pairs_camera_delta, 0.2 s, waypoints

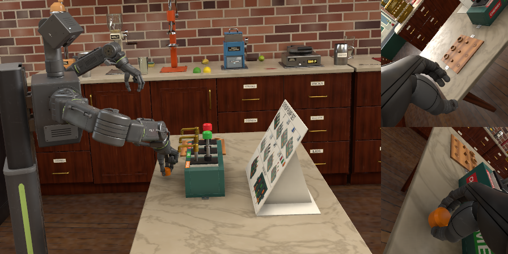R -89 160 1865, 5 97 25, 37 -25 90, 28, tips 12 17 104, 20 58 106, 5 57 105, -9 34 48, -18 34 43. L -254 -171 2296, 5 97 25, -96 -2 27, 33, tips 12 -17 105, 20 -62 105, 5 -62 105, -8 -34 55, -18 -33 50. Base. Camera 1448, -5 -97 -25

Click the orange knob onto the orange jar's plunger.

R: position x=-3 y=-57 z=-15 rotation rx=+0.0 ry=+0.0 rz=+0.1 grip=-15 thumb thumb_x=+1 thumb_y=+11 thumb_z=-2 index index_x=+0 index_y=-7 index_z=-2 middle middle_x=+0 middle_y=-5 middle_z=-2 ring ring_x=+0 ring_y=+0 ring_z=+0 little little_x=+0 little_y=+0 little_z=+0 | L: position x=+0 y=+0 z=+0 grip=-1 thumb thumb_x=+0 thumb_y=+0 thumb_z=+0 ring ring_x=+0 ring_y=+0 ring_z=-1 little little_x=+1 little_y=+0 little_z=-1 | base forward=+0 left=+0 turn_left=+0.0
